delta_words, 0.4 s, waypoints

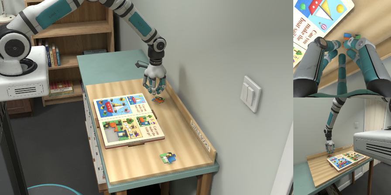R 51 824 1399, -1 100 -1, 99 1 16, 21, tips 0 -19 146, 18 -6 146, 11 15 146, -11 15 146, -18 -6 146. Base. Camera 911, 1 53 85, 100 -1 0

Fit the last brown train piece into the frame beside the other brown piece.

R right 20 away 20 cw 3 tipright 1 open 1t500500500i500500500m500500500r500500500l500500500 B500500500
